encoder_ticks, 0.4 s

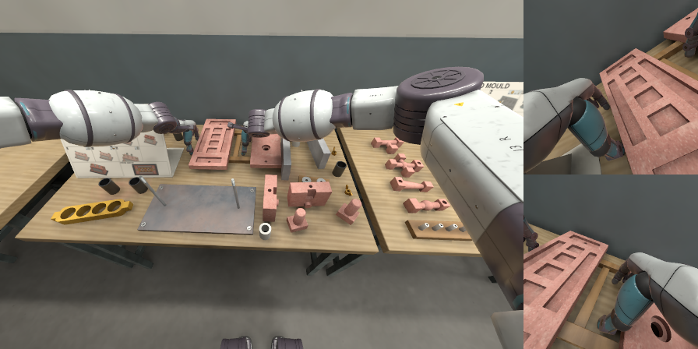R joints 114 19 -114 82 -133 44 -82, 864 84 37, 3 27 -96, 100 -4 2, 55, tips 21 7 153, 21 110 155, 8 54 93. L joints 119 49 -119 86 58 -36 58, 866 333 38, 1 0 -100, -100 2 -1, 56, tips 22 -6 153, 21 -110 154, 8 -54 93. Torso joints 444. Base. Head 0 51. Camera 209 1 614, 63 0 -78, 0 -100 0
3342,2264,756,2986,530,2548,1113,55,21,7,153,21,110,155,8,54,93,3398,2609,695,3023,2711,1639,2708,56,22,-6,153,21,-110,154,8,-54,93,444,0,0,2048,2048,2629

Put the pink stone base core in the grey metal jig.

3314,2241,762,2929,530,2511,1105,52,21,8,153,22,107,155,8,54,93,3398,2608,696,3024,2709,1637,2713,56,25,-5,153,21,-110,154,8,-54,93,444,0,0,2048,2048,2629
